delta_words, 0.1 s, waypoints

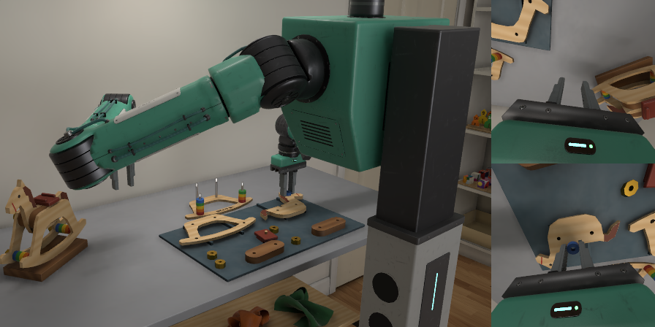R 141 591 1563, 0 100 0, -77 0 -64, 24. L -322 496 1351, 1 100 0, -77 1 -64, 34. Base. Camera 673, 1 31 95, 100 -2 0

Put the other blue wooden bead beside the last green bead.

R left 80 up 22 away 49 tipaway 0 close 9 L right 0 B500500500
